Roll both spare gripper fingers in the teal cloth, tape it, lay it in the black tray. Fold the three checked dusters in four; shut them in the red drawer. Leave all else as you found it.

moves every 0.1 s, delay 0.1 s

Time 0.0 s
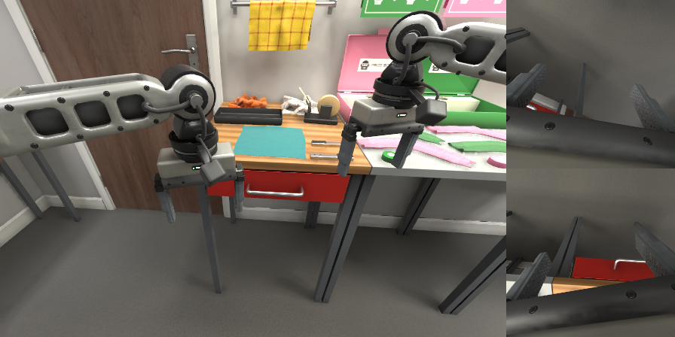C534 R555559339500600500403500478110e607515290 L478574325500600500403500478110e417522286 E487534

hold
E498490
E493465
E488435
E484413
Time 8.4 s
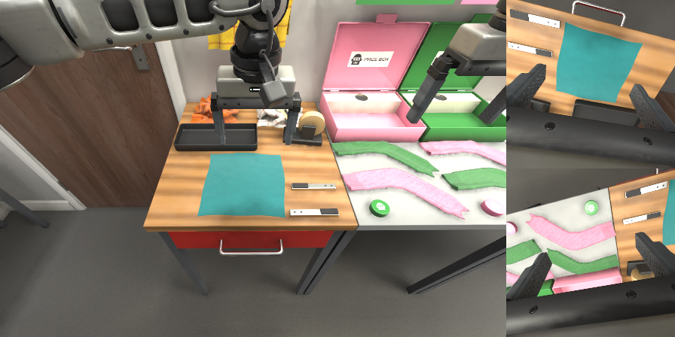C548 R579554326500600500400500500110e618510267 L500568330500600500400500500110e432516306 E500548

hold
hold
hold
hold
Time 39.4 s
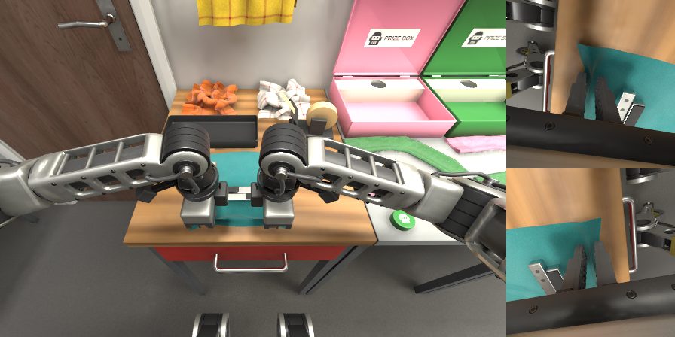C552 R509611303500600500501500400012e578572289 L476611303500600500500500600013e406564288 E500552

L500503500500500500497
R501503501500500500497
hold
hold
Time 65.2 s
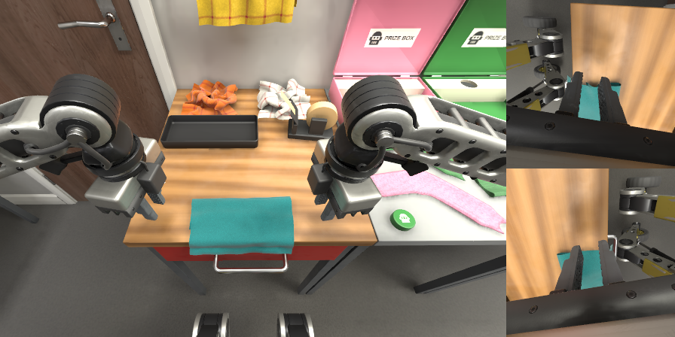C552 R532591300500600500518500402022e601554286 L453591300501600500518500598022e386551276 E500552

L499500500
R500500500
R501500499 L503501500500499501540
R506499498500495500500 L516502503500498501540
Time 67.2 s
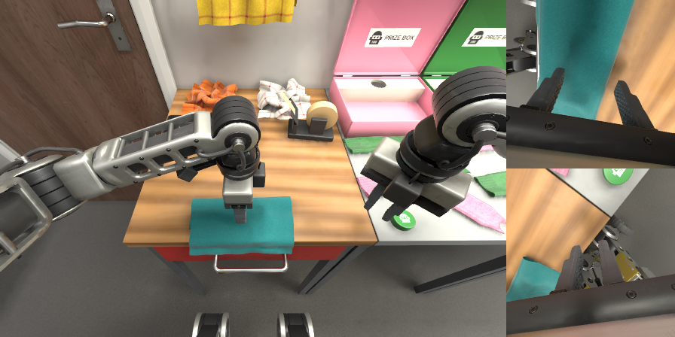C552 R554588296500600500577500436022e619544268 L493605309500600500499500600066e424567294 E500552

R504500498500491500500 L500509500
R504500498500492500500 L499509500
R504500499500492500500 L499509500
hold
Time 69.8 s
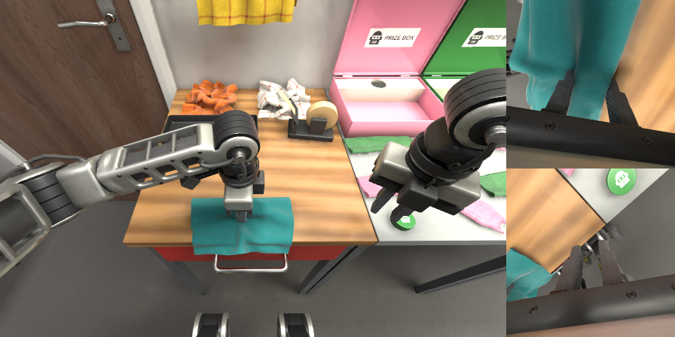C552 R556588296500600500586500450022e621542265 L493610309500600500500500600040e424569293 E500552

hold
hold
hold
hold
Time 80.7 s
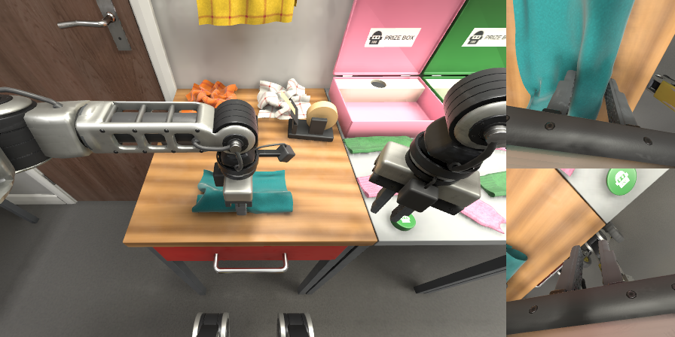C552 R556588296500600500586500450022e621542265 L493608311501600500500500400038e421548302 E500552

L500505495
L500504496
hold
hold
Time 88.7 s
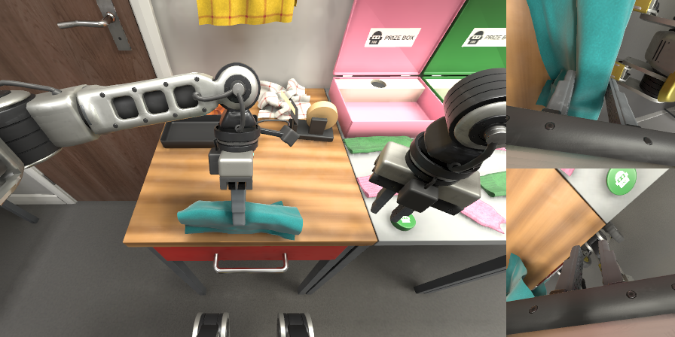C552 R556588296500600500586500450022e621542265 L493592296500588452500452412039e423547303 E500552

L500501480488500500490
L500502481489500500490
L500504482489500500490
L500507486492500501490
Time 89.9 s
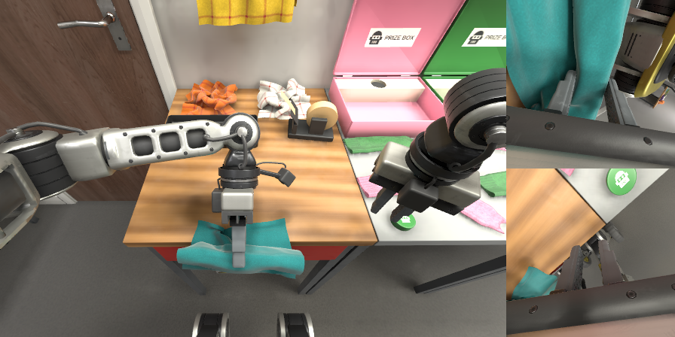C552 R556588296500600500586500450022e621542265 L493602280500571429500429429037e424559299 E500552

hold
hold
hold
hold
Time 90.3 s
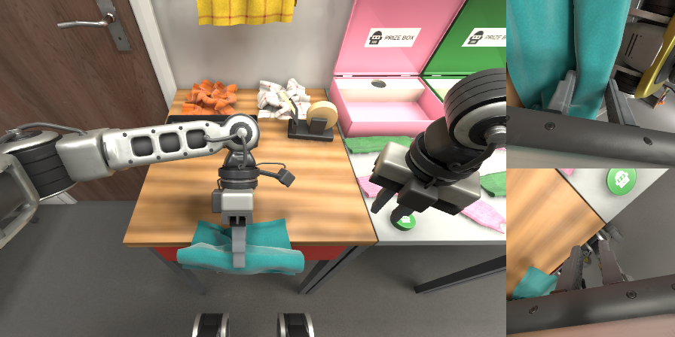C552 R556588296500600500586500450022e621542265 L493602280500571430501430429037e424559299 E500552

hold
hold
hold
hold
hold
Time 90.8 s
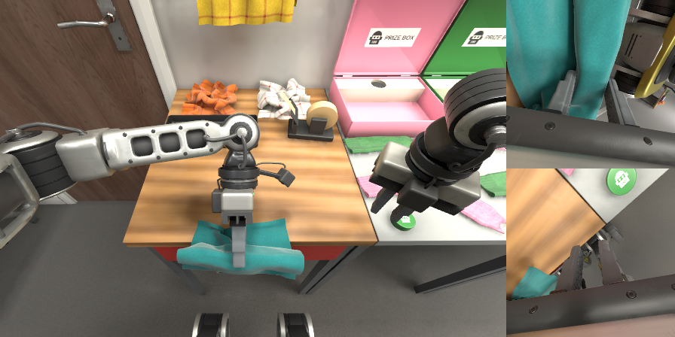C552 R556588296500600500586500450022e621542265 L493602280500571430501430429037e424559299 E500552

hold
hold
hold
hold
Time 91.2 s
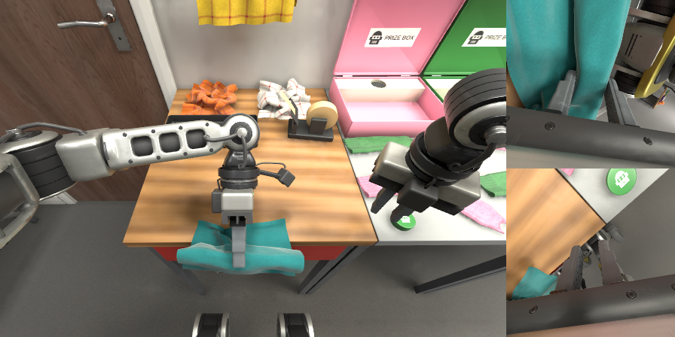C552 R556588296500600500586500450022e621542265 L493602280500571430501430429037e424559299 E500552

L500501494499500500500
L500502487498500500500
L500503484497500500500
L500503485497500500500
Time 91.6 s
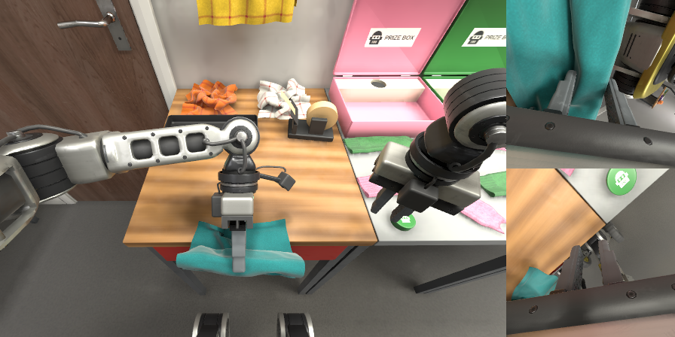C552 R556588296500600500586500450022e621542265 L493602277500570429501429430037e423560298 E500552

L500503485497500499500
L500503486497500499500
L500502491
L500500497
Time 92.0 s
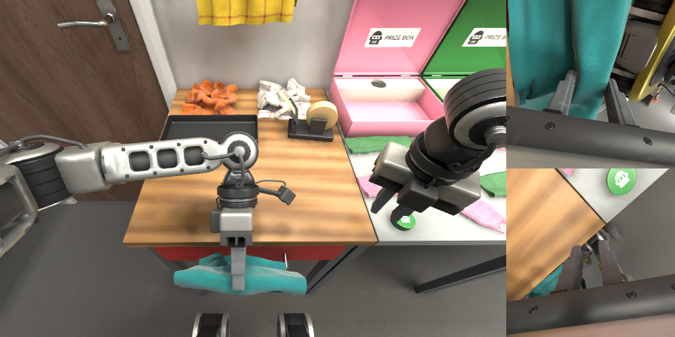C552 R556588296500600500586500450022e621542265 L493604271501567426500426433037e422563296 E500552

hold
hold
hold
L500499508
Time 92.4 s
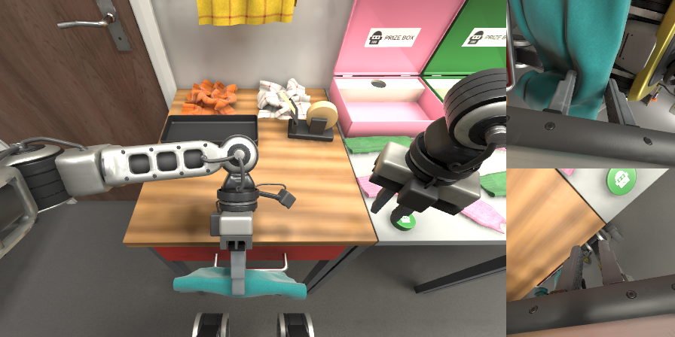C552 R556588296500600500586500450022e621542265 L493604270501566425500425434037e422563296 E500552

L500499516
L500499519
L500499518501500501500
L500498518
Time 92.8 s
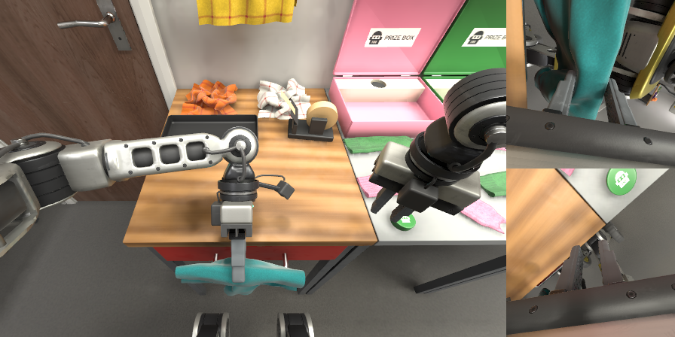C552 R556588296500600500586500450022e621542265 L493604276501566425500425434037e423562297 E500552

L500499518
L500500517
L500499515501500500500
L500499514
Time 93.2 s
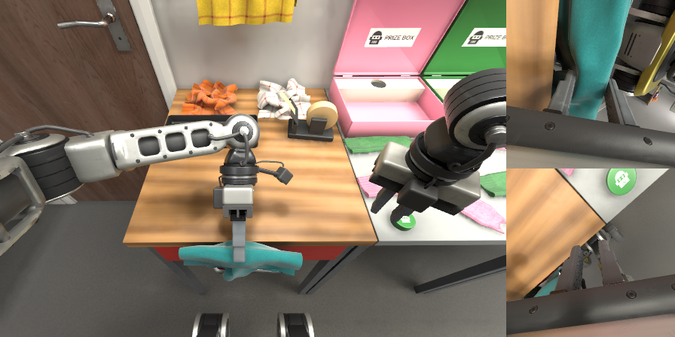C552 R556588296500600500586500450022e621542265 L493603283500567426501426433037e426560299 E500552

L500500514501500500500
L500500513501500500500
L500500513
L500500514501500500500
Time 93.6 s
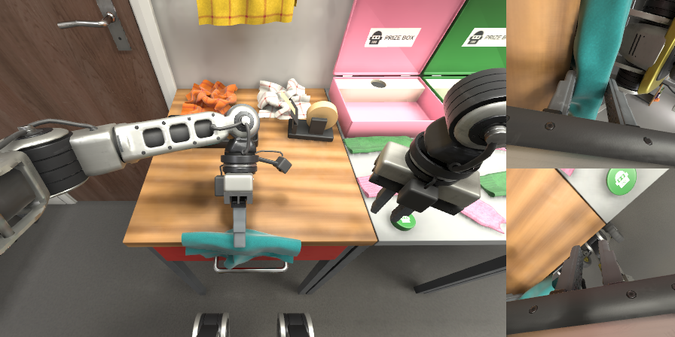C552 R556588296500600500586500450022e621542265 L493603289500568427501427432037e427558300 E500552

L500500514
L500500512501500500500e504493504
L500501510502500500500e503491505
L500501508506500500500e499488505
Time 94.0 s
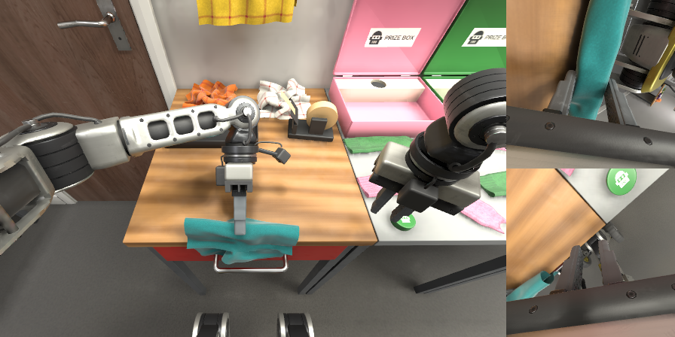C552 R556588296500600500586500450022e621542265 L493603295500569428501428431037e429556301 E500552

L500502506510500500500e494488503
L500502503512500500500
L500503501512500500500
L500502502512500500500
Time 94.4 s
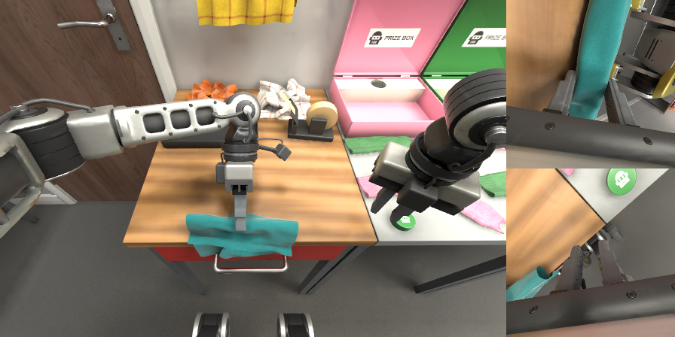C552 R556588296500600500586500450022e621542265 L493605297500578437501437422037e428552303 E500552

L500502502512500500500
L500502501512500500500
L500502501512500500500
L500502501512500500500
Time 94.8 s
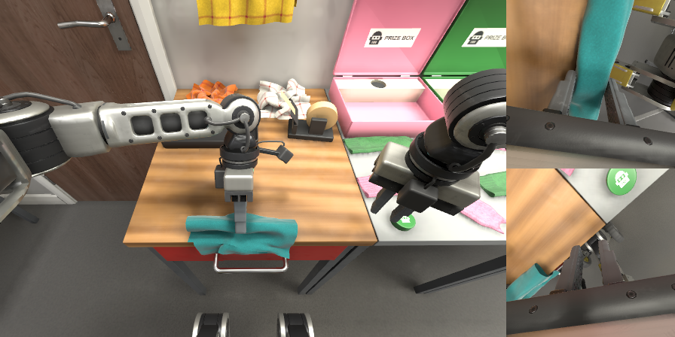C552 R556588296500600500586500450022e621542265 L493606298500588452501452412037e424550303 E500552

L500503500511500500500
L499504500511500500500
L499504500511500501500
L499504500512500501500
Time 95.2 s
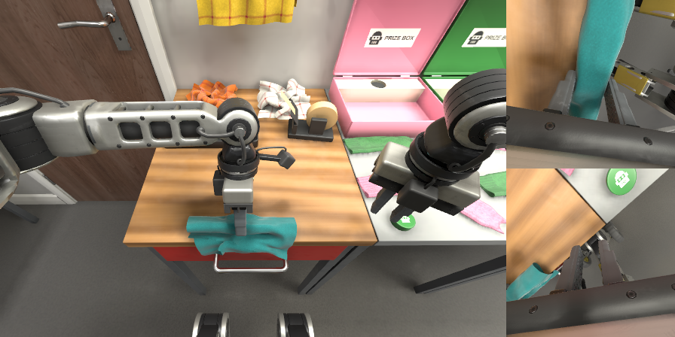C552 R556588296500600500586500450022e621542265 L493607298501595468500468405037e422548303 E500552

L500504500512500501500
L499505500511499501500
L499505500511500500500
L499506500509500500500
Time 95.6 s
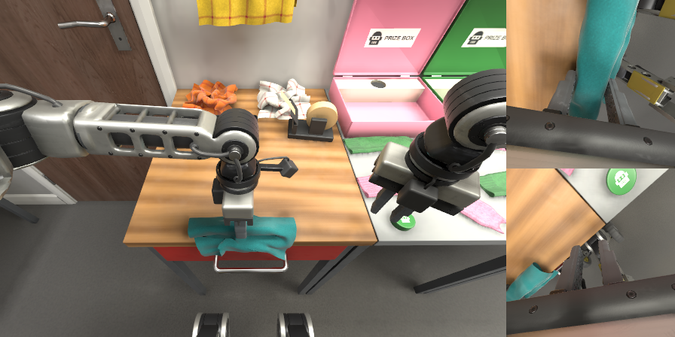C552 R556588296500600500586500450022e621542265 L493607298500599485500485401038e421546303 E500552

L499506500507500501500
L499506501505500501500
L499506501505500501500
hold
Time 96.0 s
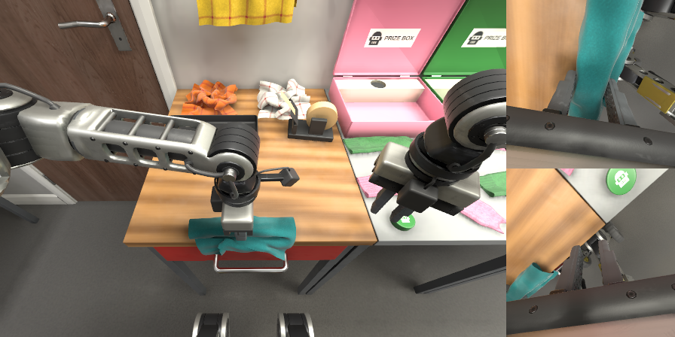C552 R556588296500600500586500450022e621542265 L493608298500600498500498400038e421546303 E500552

hold
hold
hold
L499503501
L499500502
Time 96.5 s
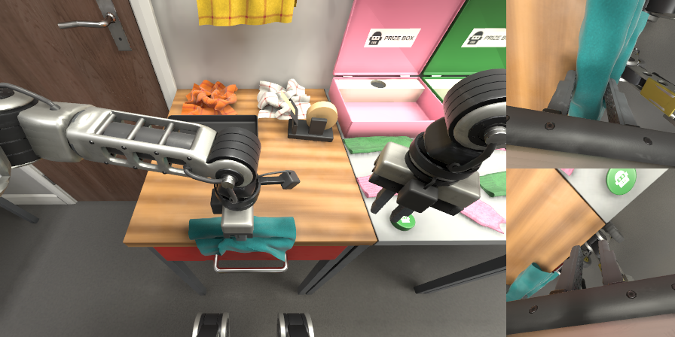C552 R556588296500600500586500450022e621542265 L493608298500600501500501400038e421546303 E500552

L499498504499499500500
L499497505499499500500
L499497507
L500497510
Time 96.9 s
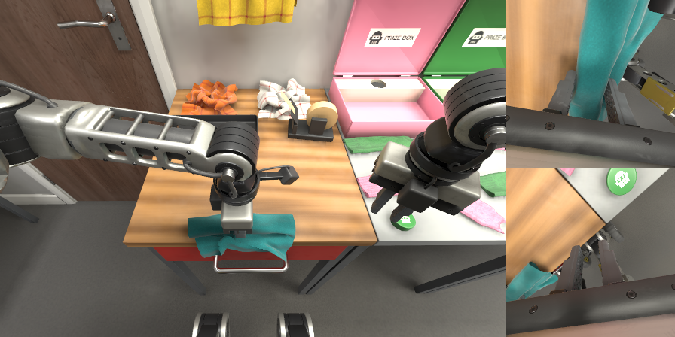C552 R556588296500600500586500450022e621542265 L493607299500600499501499400038e421545303 E500552

L500498512
L500499513
L500500513
L500500513
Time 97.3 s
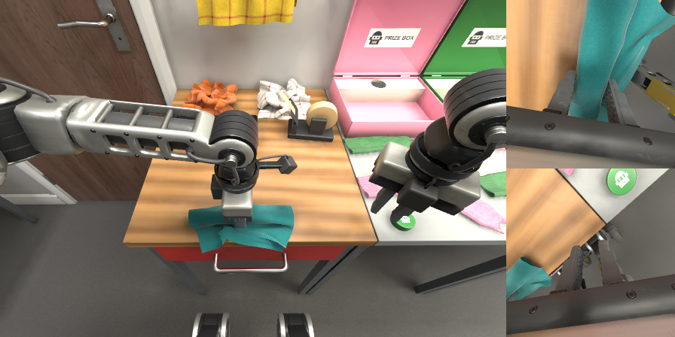C552 R556588296500600500586500450022e621542265 L493607305500600499501499400038e421544303 E500552

L500500513
L500500514
L500500513
L500500511
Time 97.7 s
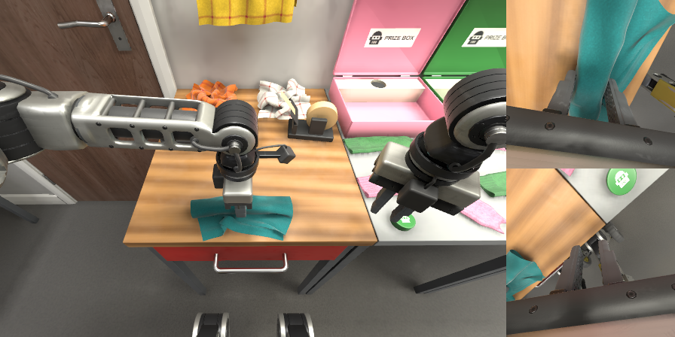C552 R556588296500600500586500450022e621542265 L493607311500600499501499400038e421544304 E500552

L500501509
L500502507
L500503505
L500504503
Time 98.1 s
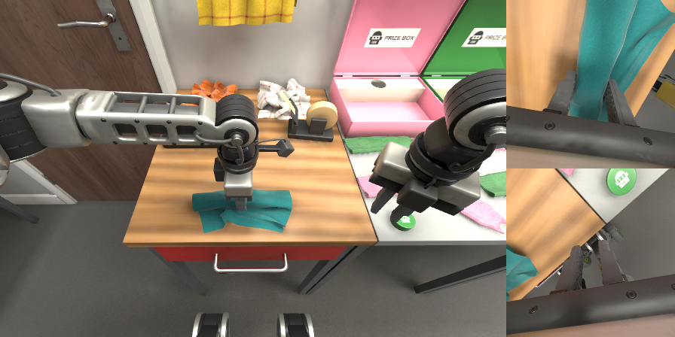C552 R556588296500600500586500450022e621542265 L493608314500600499501499400038e422544304 E500552

L500504503
L500505504
hold
L499505501
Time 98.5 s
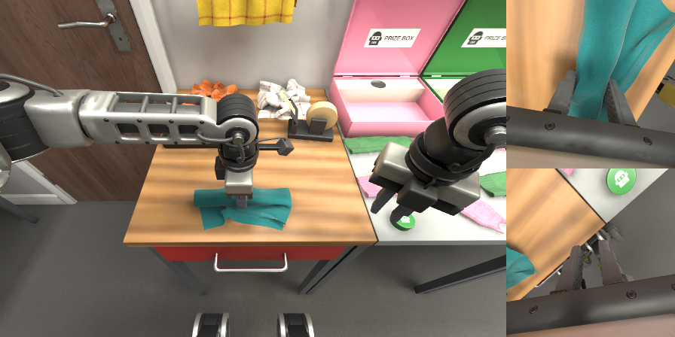C552 R556588296500600500586500450022e621542265 L493608316500600500501500400038e422544304 E500552

hold
hold
L500500500500500500500
hold
hold
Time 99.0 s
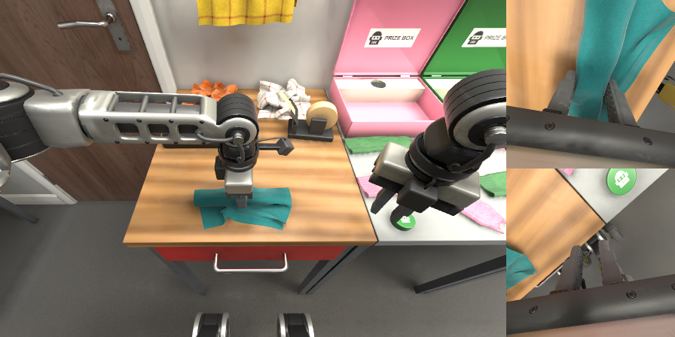C552 R556588296500600500586500450022e621542265 L493608316500600500501500400038e422544304 E500552

hold
hold
L500500500
hold
hold
hold
L500500500500500500514
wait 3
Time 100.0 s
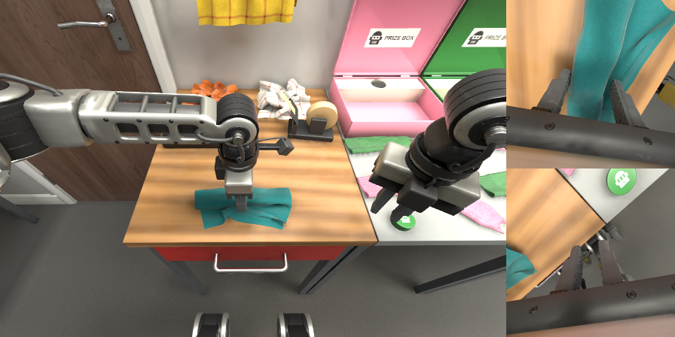C552 R556588296500600500586500450022e621542265 L493608316500600500501500400052e422544304 E500552

hold
hold
L500495500
L499489500499500500500
L496485500
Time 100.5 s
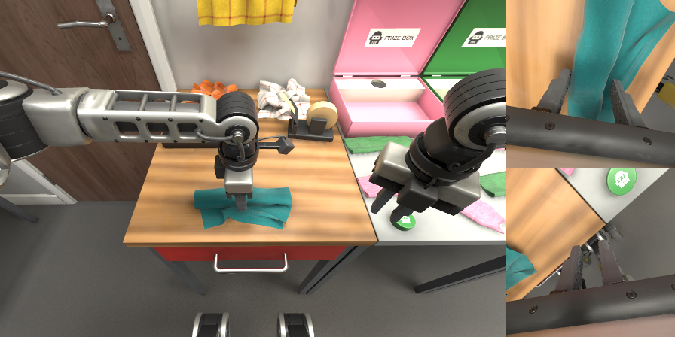C552 R556588296500600500586500450022e621542265 L493606316500600500501500400052e422543304 E500552

L493484499
L485486498500495500500
L477488498500489500500
L470490497500486501500
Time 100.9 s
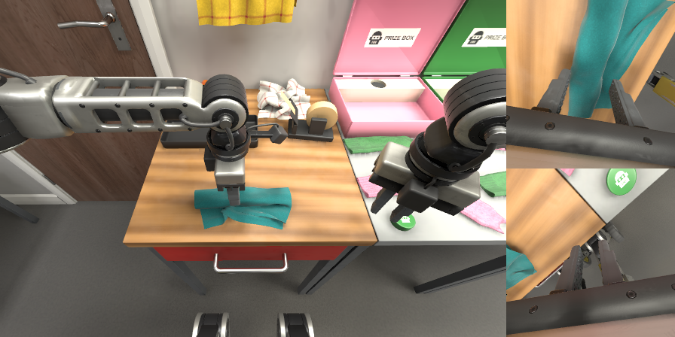C552 R556588296500600500586500450022e621542265 L488600315500600500506500400052e418540303 E500552

L467492496500486501500
L467492496500486500500
L467492497500486500500
L467492497500487500500
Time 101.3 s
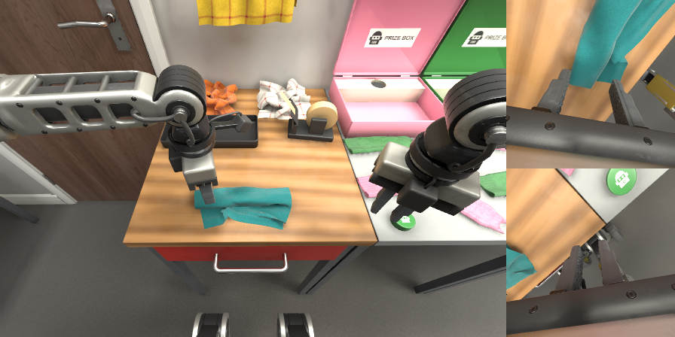C552 R556588296500600500586500450022e621542265 L474596314500600500527500404052e405538298 E500552

L466492497499487500500
L466492497499486501500
L469493497500487501500
L481496498500492500500
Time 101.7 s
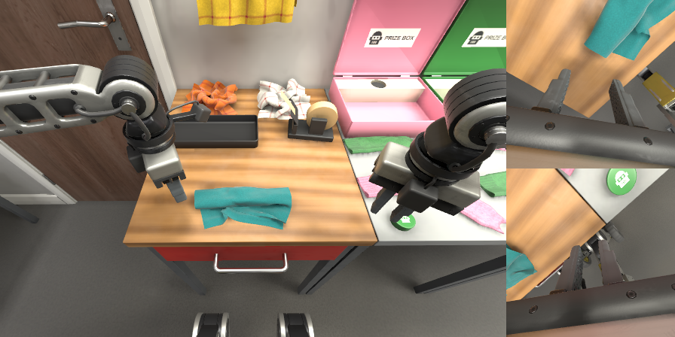C552 R556588296500600500586500450022e621542265 L458593312500600500548500412052e391535286 E500552

hold
L500500500
hold
R497500500500499500540 L500500500500499500500
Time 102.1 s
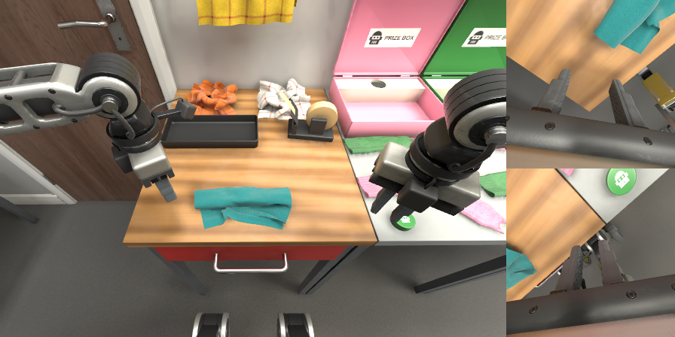C552 R556588296500600500586500450022e621542265 L456592312500600499550499414052e389535285 E500552

R482501504500495500540 L497498499500494500500
R466503509500491500540 L493496499500489500500
R458503512500490499526 L491496499500486500500
R456503512500490500500e464509542 L491496498501485501500
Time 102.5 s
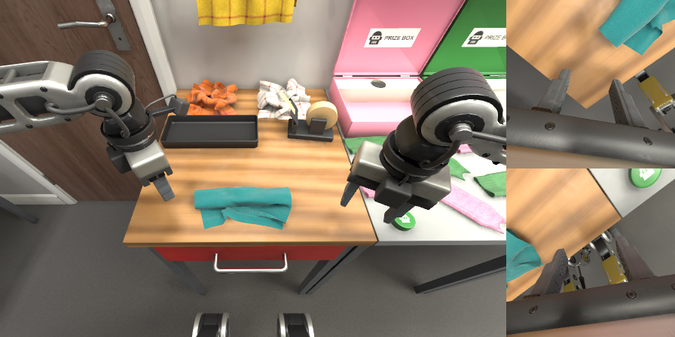C552 R546589298500600500591500458077e615546273 L454591312500600499560499420052e388535284 E500552

R456503511500489500500e465500539 L492496498501486501500
R458503511500489500500e464499534 L492495498500486500500
R458503511500489500500e464495531 L491496498500485500500
R460504510501490501500e465494526 L492496498500485500500
